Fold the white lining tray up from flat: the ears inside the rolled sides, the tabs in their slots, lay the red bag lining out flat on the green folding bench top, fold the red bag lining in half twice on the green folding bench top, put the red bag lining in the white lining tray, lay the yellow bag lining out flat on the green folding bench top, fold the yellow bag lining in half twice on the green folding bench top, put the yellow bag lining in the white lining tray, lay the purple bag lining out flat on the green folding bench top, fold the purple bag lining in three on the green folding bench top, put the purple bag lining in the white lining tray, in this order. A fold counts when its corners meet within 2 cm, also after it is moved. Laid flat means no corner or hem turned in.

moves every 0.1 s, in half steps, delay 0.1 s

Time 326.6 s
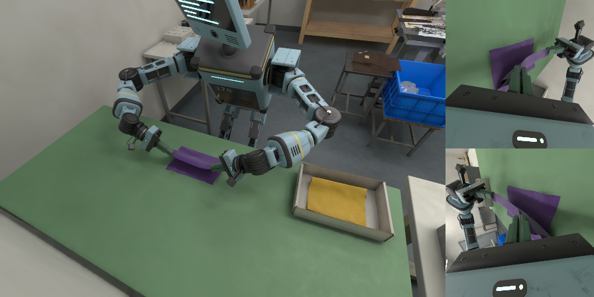C547 R438665399577554467442582499003e378626492 L481664378423554533461419543002e590627399

hold
L501500499
hold
R500496503494498500500 L501496501497502503500
R505486509482492498500 L505486511490508515500
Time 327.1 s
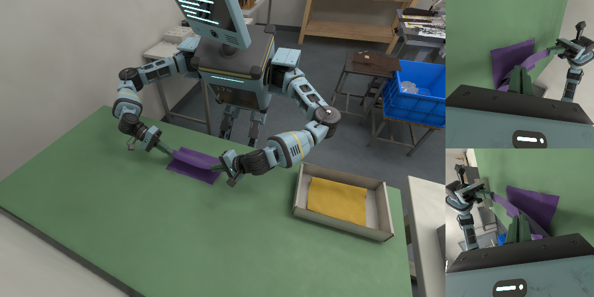C547 R438665399577554467442582498003e378626492 L481664378423554533461419544003e590628399

R511474520463484496500 L509474524478516529500
R519462534444474496500 L516462540465526544500
R524454546429470498500 L520452550455530554500e554536526
R527452552424470501500 L524452554447530555500e554534528
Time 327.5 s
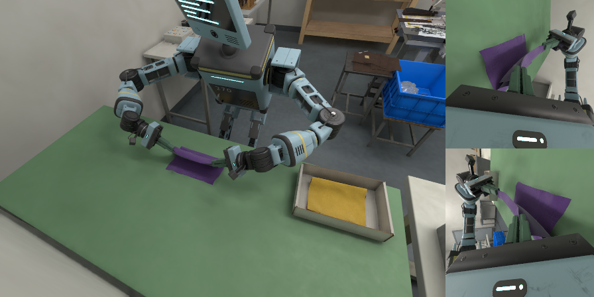C547 R441658404583541463447577464003e375633501 L483658385416541535489423563002e600634403

R525456556421472506500 L525454556440528553500e550532530
R525462556419476510500e493546554 L525462559436524552500e546530531
R525472556420478515500e497542549 L524472557436522546500
R523482550429482518500 L523480550439520541500
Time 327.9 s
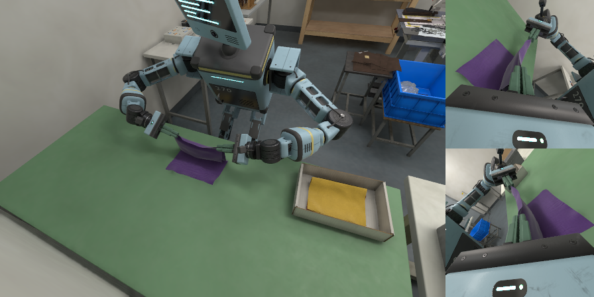C547 R446650416589523461455538419003e374642512 L489649397410523537527462588002e610640409

R517486539443488515500 L516486537450514531500
R511494523467492509500 L509496521470508518500
R504498507486496502500 L503498509488504508500
hold
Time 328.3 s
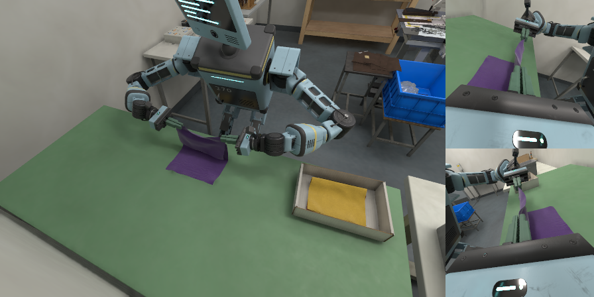C547 R449647424590518461460504409003e374645517 L492646404409518539538496592002e613643413

L500500500
hold
hold
L500500500
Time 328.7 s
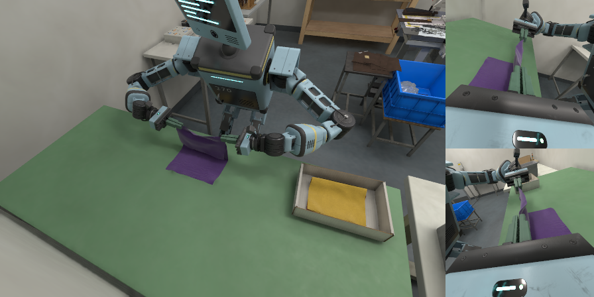C547 R449647423591517461460503408003e374645517 L492646404410517539539496592002e613643413

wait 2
R504506499 L504506499
R506514495503498500500 L509514497501498499500
R503526486511500497500 L509526489510494493500
R498532477521502494500 L503532480520492489500
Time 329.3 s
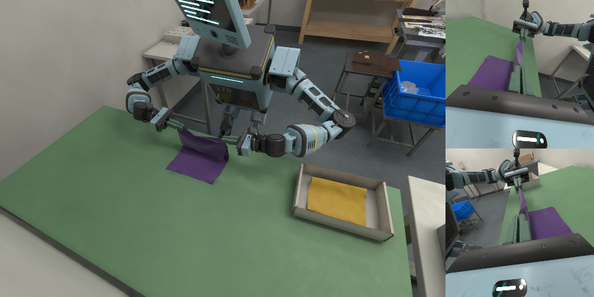C547 R450649423591517462461505408003e374646516 L493648403409518538538495592002e614643413

R490534469540506490500e504496475 L492534469533490480500
R480532461554512487500e502484468 L481534460548488472500
R474532455564516486500e503476462 L474532455556484463500
R473532454573520487500 L473532454559480458500
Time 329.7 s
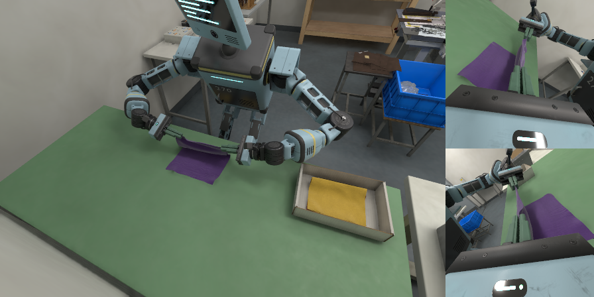C547 R447657414590523463456542421003e375644508 L490656395410524537524457587002e609643410

R473532454577524491500 L473532454559476452500e458464468
R473534457576526497500 L474536455557474449500e456456468
R474534458572526501500 L476534457550472448500e451454469
R474534461565526505500 L477534461541472450500e448458472
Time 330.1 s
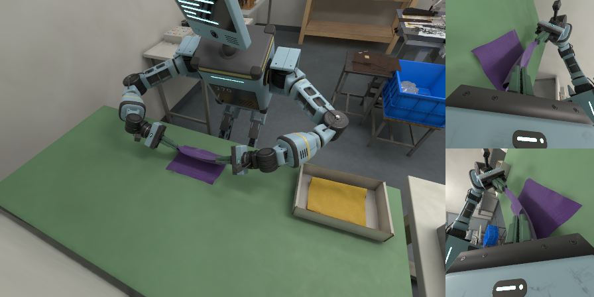C547 R441664405584540465448577464003e377636499 L484664385415541534488423563002e599635403

R481528471551522507500 L482528470529478461500e460468480
R488518481534516507500 L489518480521484472500e472476488
R493508493517508503500 L496508490510492485500e482486492
hold
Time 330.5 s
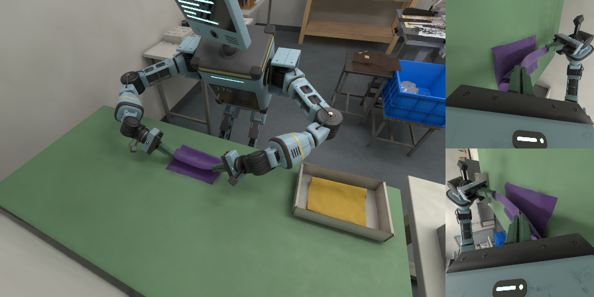C547 R438669400579553468442581492003e379631492 L482668381422553532464419546002e592630400

hold
R500500500 L500500500
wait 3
B497500500
B485500499
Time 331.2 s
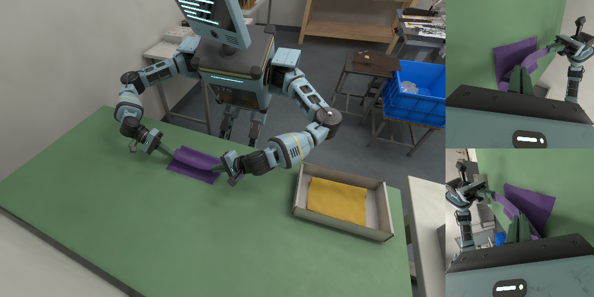C547 R438669400579553468442581492003e379631493 L481668381422553532464419546002e592630400

B470500499
B459500498
B460500498
B471500499
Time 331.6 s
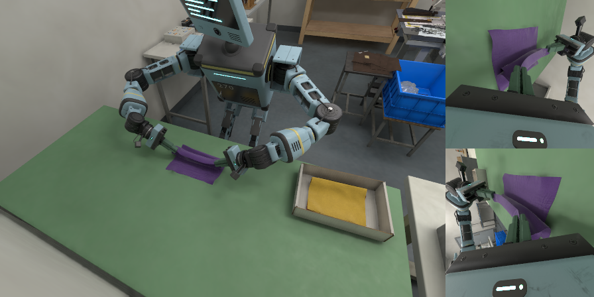C547 R443669413578553467442581492003e385631507 L486668393422553533464419547002e598630413

B488500500
hold
hold
hold
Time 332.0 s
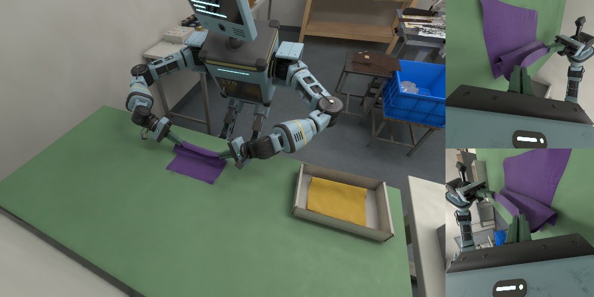C547 R445669417578553467442581492003e386631510 L488668398422553532464419547002e599630416

hold
hold
hold
hold
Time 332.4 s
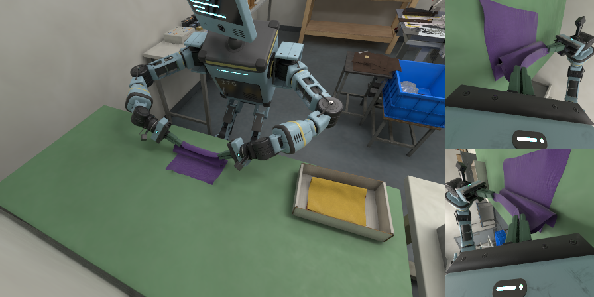C547 R445669417578553467442581492003e386631510 L488668397422553533464419547002e599630416

hold
R504484507484494501500 L503484506488508511500
R507466516465486503500 L505464514475518523500
R510442529442476505500 L511440523458530540500
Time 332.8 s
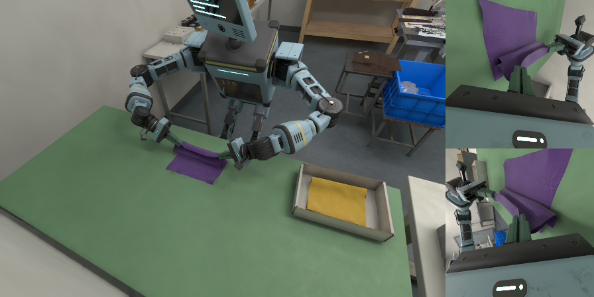C547 R445668417579551466442581488003e385631511 L488667398421552533468420550002e600630416

R516422537428468508500 L513422532445538549500
R519410543425466511500e485506545 L517410539442538549500e536508515
R520404547427468513500e485494542 L520402544442534544500e535494514
R523396553434472515500e485484539 L521394549445530538500e531484512
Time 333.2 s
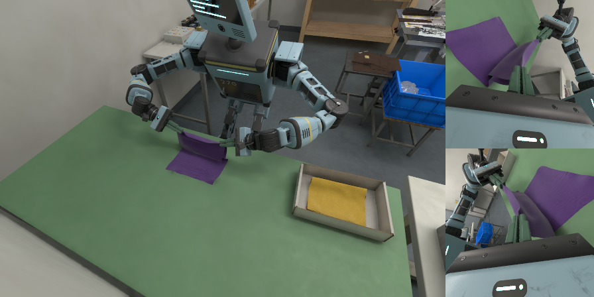C547 R449650426585537461447555436003e381633522 L492648405415537537512445582002e609633420

R525392556443478518500e486476535 L523390553447524531500e531476512
R527390557450482520500e489470532 L525390556453520526500e529468511
R528394562457484519500e491466528 L529392560460518521500e528466512
R529404566471488513500e492462529 L529402566471512513500e529464514
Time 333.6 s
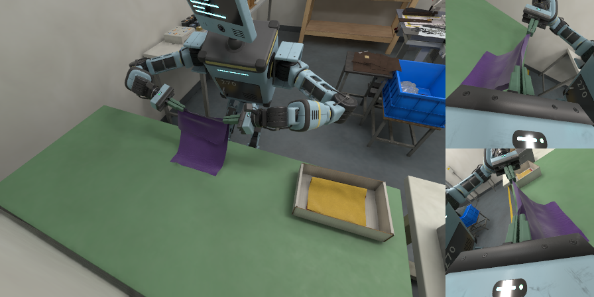C547 R454626438586532461454516413003e378627530 L497625417414532538535484592002e615626423

R531412570483492511500e493460531 L531412570481508507500e526462513
R533424573490494507500e493462531 L533424573487504501500e528464518
R533438573494496505500 L533438573492504500500e532468519
R533464573 L532462572
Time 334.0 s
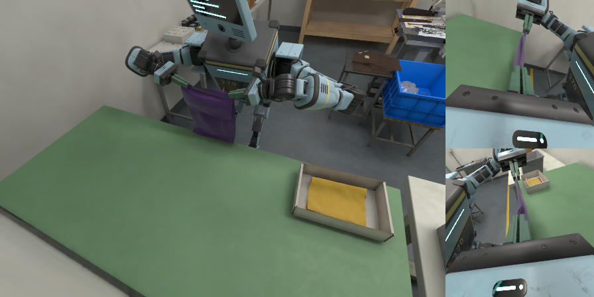C547 R461609453586534461458501409003e377619537 L504608433414534538540499592002e622618426

R531490567499498501500 L531488567
R525522556 L525522556
R519546540501500499500 L519546540
R511574526504500499500 L512572524501500499500
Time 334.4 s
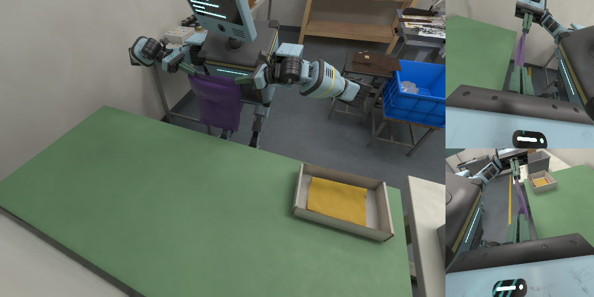C547 R467609467586534461459500409003e376619546 L510608446414534538541499591002e629619432

R505590511504502499500 L507590513504498499500
R501598501510504496500e501524527 L501600504510496496500e519524520
R497600494517506495500e502520517 L499598496516494491500e514520512
R491598484527510491500 L495596486524490485500e500522503
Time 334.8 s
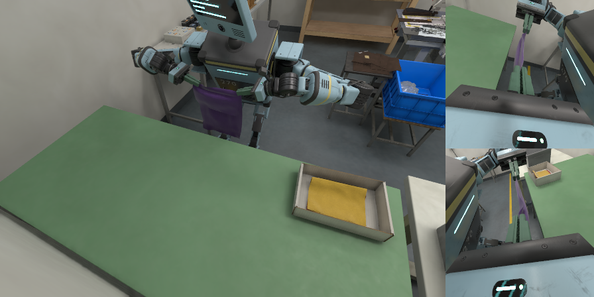C547 R468628469586534461457506410003e377625552 L511627448414534538539494592002e633624436

R487596474537514490500 L488596473533486480500e490526493
R481586460544518489500 L484586460537482476500e479520484
R477574450548522487500 L480574450540478470500
R472556438553524489500 L475556438543476467500
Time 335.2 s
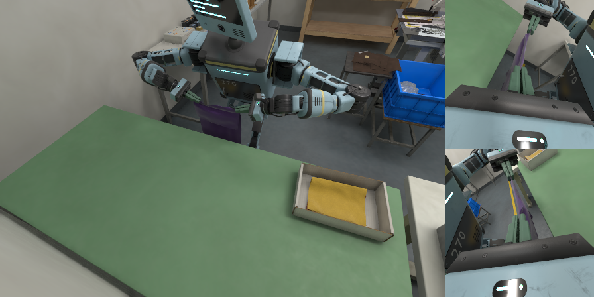C547 R465647462585538462449535421003e377630547 L508646442415538538525465590002e630629433

R467542430555526489500 L468542428545474466500
R464534424554528490500e505494438 L465538423542472466500
R465534425550526492500e506488439 L468536426538474467500
R468534431544524494500 L469536430532476470500
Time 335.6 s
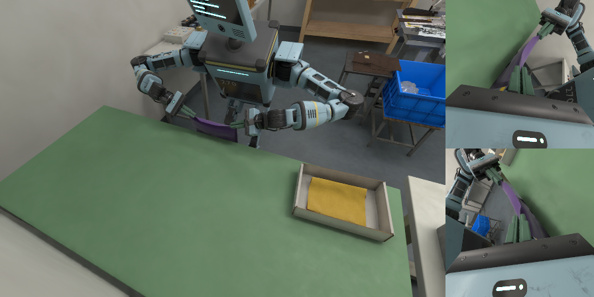C547 R458657447581546463441565452003e378630534 L501656426419546536497435576002e619630425

R469536433538522497500 L471536431528478474500e451494472
R469538433537522498500 L471538431525478474500e446494472
R468536434534520498500 L471538434523478475500e446494474
R469536435533520500500 L471538434522480477500e445498477
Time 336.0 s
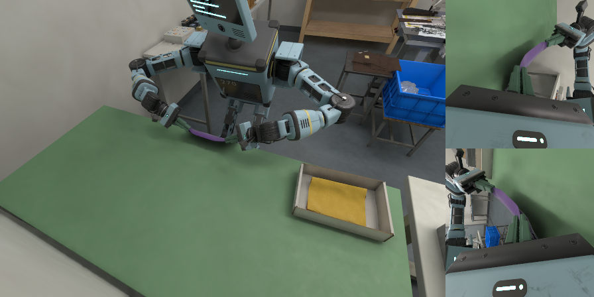C547 R452665432576554465438576483003e381629521 L494663412423555534471424558002e608629419

R469534435528518501500 L472536436519482479500e440498477
R471530437521516502500 L472532436513486482500e440498480
R472526438517512503500 L474526437509488483500
R472526438517510503500 L472524438508488485500
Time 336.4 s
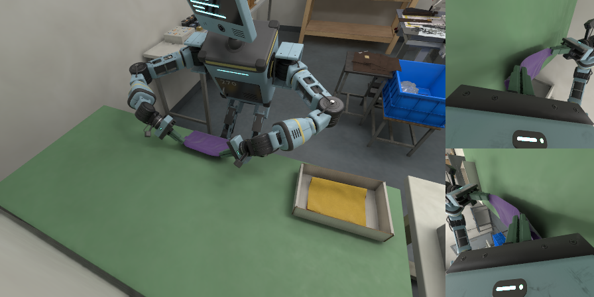C547 R445672418572561467437577505003e386629509 L488671398428561533454423544003e595629415

R472526438516510502500 L473526440507488487500
R473520443513510502500 L476522443506490489500
R476516448510510502500 L476516446505492490500
R477512450510510502500 L476512448506492492500
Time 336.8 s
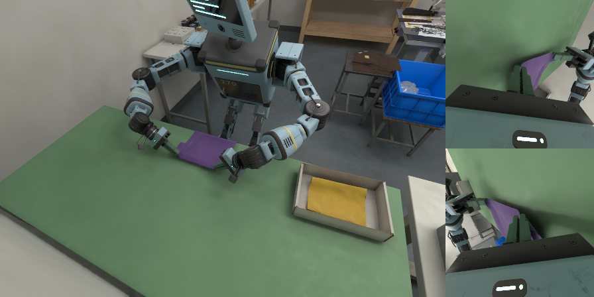C547 R440677406569565470437575518003e394631497 L483675385431566531444425535003e581630413

R479512451510508502500 L479512451506492492500e436498500
R481508457507506502500 L481508457504492493500e439496500
R484504466506506500500 L484504466502494496500e450498503
R491500479 L489502480
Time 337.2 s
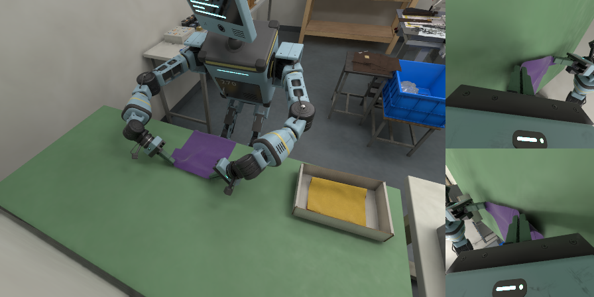C547 R435679396567568470437573526003e402632488 L478677375433568530439427529002e568631413

R497498491500502500515 L495498491501498499515
R500494500 L501494499
R496492504 L507492499
R480492514 L524492494
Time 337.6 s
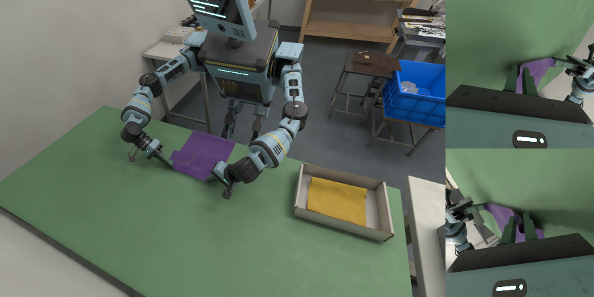C547 R434679394567568470438573528018e403631487 L477677374433568530438427528018e566630413

R464490523 L540490490
R460472524e474478525 L544474486
R465454522 L539454488
R478448515 L526446492
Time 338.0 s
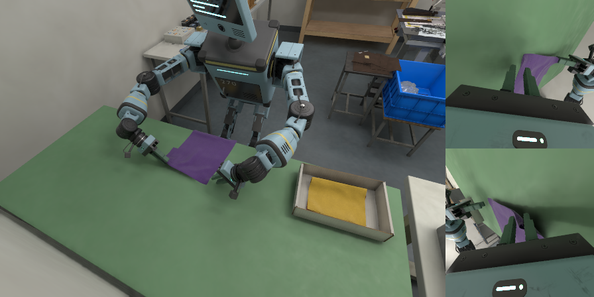C547 R428675398567568470438573527018e399629491 L484674371433568530438427528018e572629412

R490454510 L513452496
R496472504 L503474500
L501490499
R500500500 L501500499500500500500
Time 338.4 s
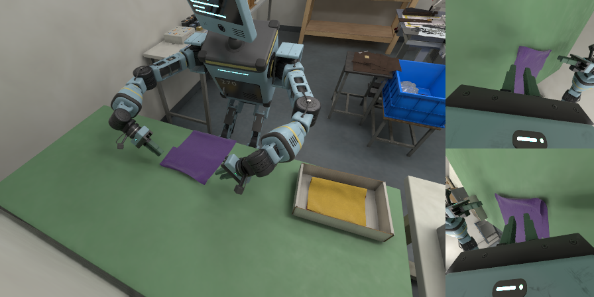C547 R425666400567568470438573528018e396625493 L488665371433568530438427528018e575625412

hold
R501498501 L501500504
R508492514499498501500 L507492516499502501500e525488501
R515486530493492504540 L513484532493508504540
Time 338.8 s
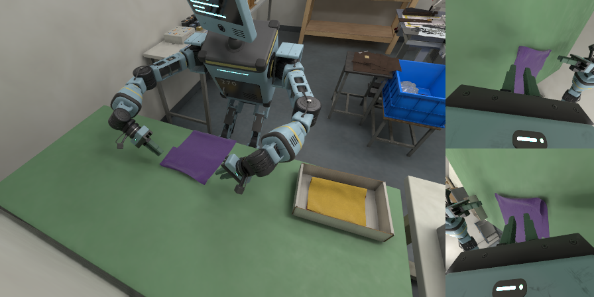C547 R425666401567568470438573527018e395624495 L488664371433568530438427528018e578624412

R521486549476476512540 L520486550476526509540
R528492562458456520540e460496563 L525494564458544517540
R531506565445442527500e464504561 L525504567446558524527
R531512562438434531500e472514552 L524510566437566526500
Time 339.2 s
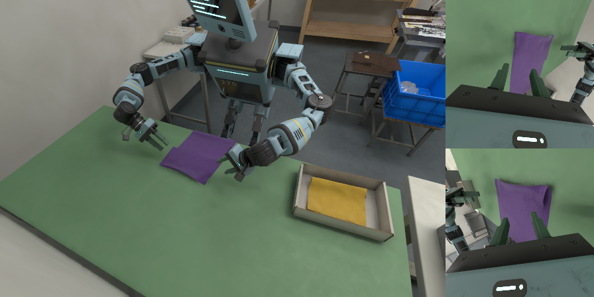C547 R430664412566569470427569496060e387624506 L493662382434569530454432557059e592623414

R529516563437430532500e474520554 L524516566433572528500
R528514562435430531500e479518547 L524514566434572529500
R531514562435428531500 L524514566434572529500
R531514562434428532500 L525514564434572526500
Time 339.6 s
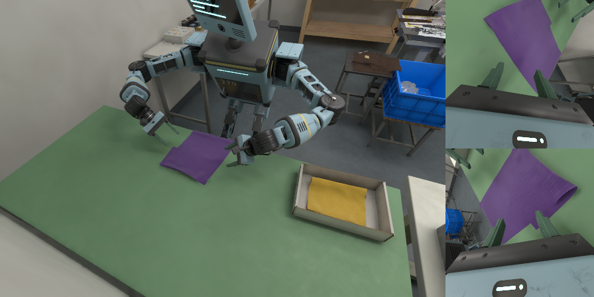C547 R437667425565570470434533433064e382628517 L498665396435570529506467594064e603627417

R529516563435428534500 L525514564434574526500
R528516562437428532500e489512544 L524514566436574528500e538512517
R531514562437426532500e489508541 L524514566436574528500e538508519
R531514562438426531500e492510541 L524512566436574528500e536510518
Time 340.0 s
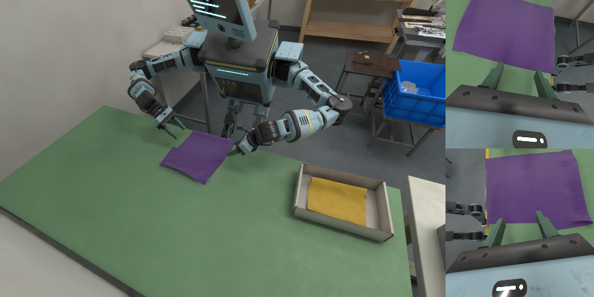C547 R443670439564571471478481404064e379631527 L503668410436571529557519580064e612631421

R531514562438426531500e492510541 L524512566436574528500e536508521
R529514560438426531500e495508538 L525514564437574526500
R529514560438426531500e495508541 L524514563437574526500
R528516559440430529500e496506540 L522514561438570525500
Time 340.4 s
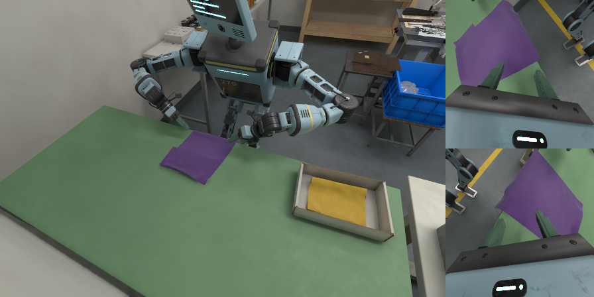C547 R450672452563572472536441428064e378633536 L508671424437572528578559521064e619632426

R524512549451442524500 L518510551448558521500
R516508534466458516500 L513508537464542515500
R508504517481476509500 L507504519483522508500
L503502506496508501500
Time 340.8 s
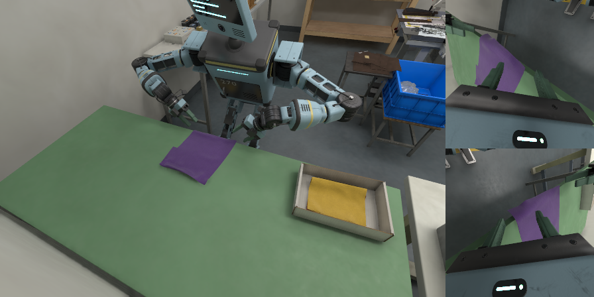C547 R454675461562573472566432469064e378634541 L512673434438573527567568471064e623633428

hold
L499500499
R501502499 L499502499
R504512496 L497512500501500501500
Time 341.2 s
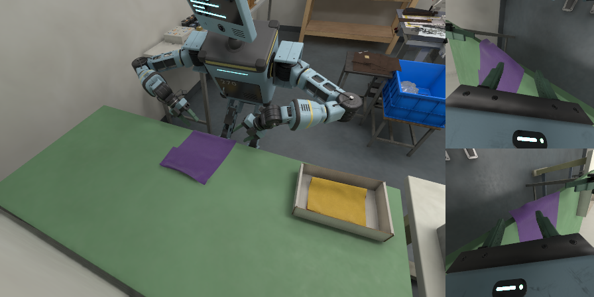C547 R455675462562573472567432471064e378634541 L512673435438573528567568470064e623633428

R509526495500500497500 L496526501
R517542489499500496500 L493542501501500504500
R524550485497500494500 L486550502503500506500
R532542478 L472542505
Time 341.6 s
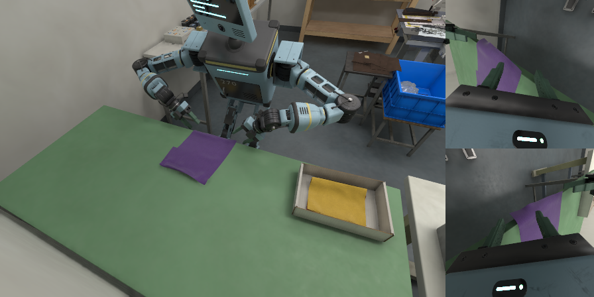C547 R457681460564572472566430471064e379638538 L510680435437572529565570470064e622637428

R535526476499502499490 L463526507501500501490
R529504481 L467506509
R521490491500500500474e502494476 L479490509499500501475
R511482497 L493482507
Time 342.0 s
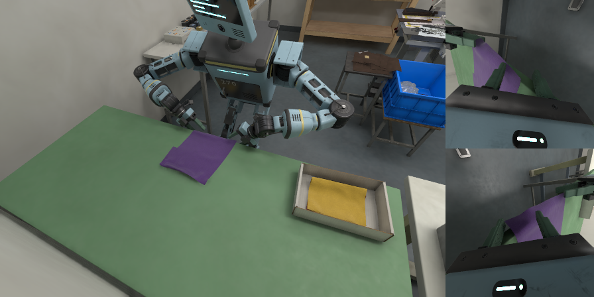C547 R464685456565570471564429471064e380641531 L504684436436571530564571471047e616640425

R504482502500500500460 L500482503500500500481
R494486503500500500460 L504486499
R491492503500500500460 L506492497500500500476
R490496501500500500460 L507496493
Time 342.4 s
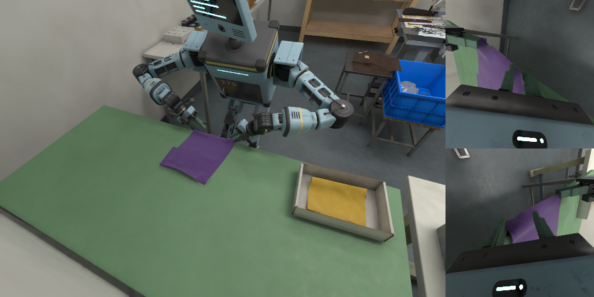C547 R464682456565571471564429471039e380639532 L504681437436571529564571471015e617639425

R490498501500500500468 L509498492
R492500500 L509504492
R493502498 L506510495
hold
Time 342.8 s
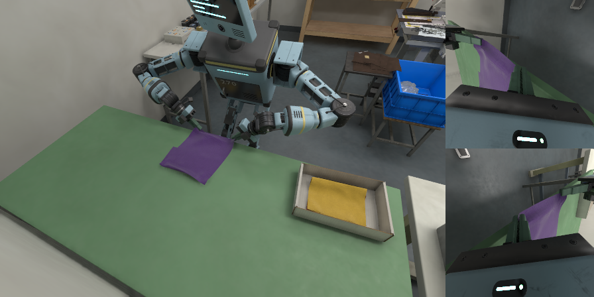C547 R463682456565570471564429472002e380639532 L505680436435570529563572470002e618639426

hold
hold
hold
R494488497507510490500 L502492496513488496500e503490500
R496470496518522478500 L500474494530478499500e513488505
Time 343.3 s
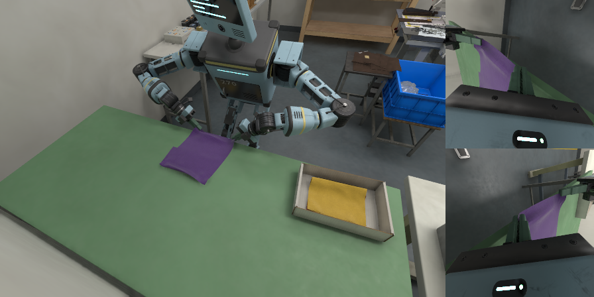C547 R463682456565570471564429472002e380639533 L505680436434569530563572470002e618639426

R497440494529536461500 L497444494551464501500
R502410493543544446500 L495412494568454502500
R502386496553548439500 L495388494578452501500
R499374496556546439500e492470524 L496376493582454500500e524472511
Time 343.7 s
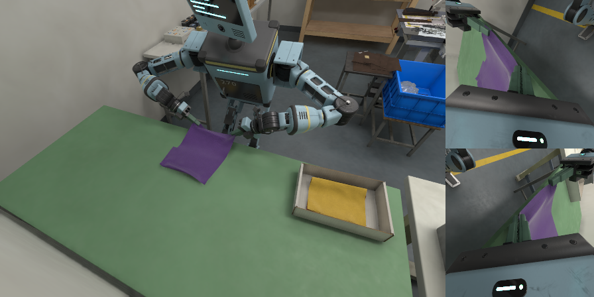C547 R463667455577555468528426439002e378637538 L504665435425555536564574520002e622636428

R499368496551540446500e492462518 L497368494575460498500e517462506
R500366497545532455500e494460508 L499366496564468495500e510458502
R500366500536522469500e496456498 L499366499547478491500e500456494
R500364503529516478500e497450489 L499366499536484491500e493452493
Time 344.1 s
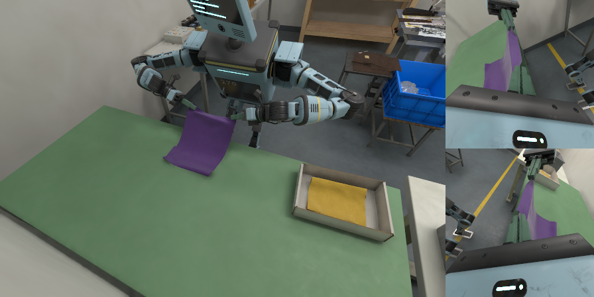C547 R462639454584538462484452414002e377628540 L504637434416538538554549569002e624627428

R501368501526512484500e500448483 L500368500529488490500e485450487
R501368501526510487500e502446476 L500368503527488491500e479450487
R500366503526510487500e505444473 L500366503527488491500e478446485
R501364504526512487500e508442473 L500366500529488490500e473442489
